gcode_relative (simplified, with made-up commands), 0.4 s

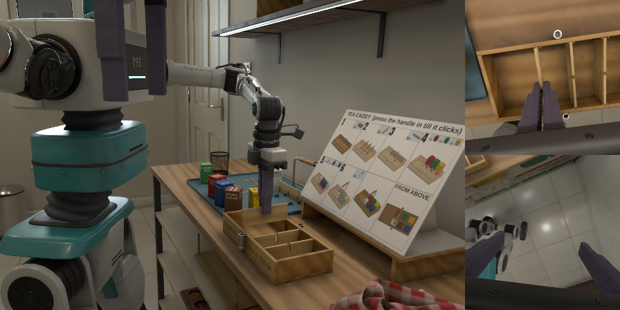R 288 -359 417, 0 0 -100, 0 -100 0, 128. L 438 96 97, 0 0 -100, 49 -87 0, 4. Base. Camera 454 -798 432, -11 97 -21, 99 11 1

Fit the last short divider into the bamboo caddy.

T2 G91 G1 X0.4 Y-0.1 Z-17.1 A0.0 B0.0 C0.0 S0.1
